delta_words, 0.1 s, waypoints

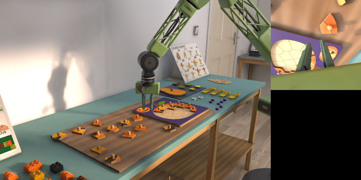R 60 446 1202, 1 100 0, -98 1 17, 25. Base. Camera 497, 0 28 96, 100 0 0

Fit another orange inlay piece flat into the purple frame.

R left 44 down 2 near 15 ccw 1 tipleft 1 B500500500
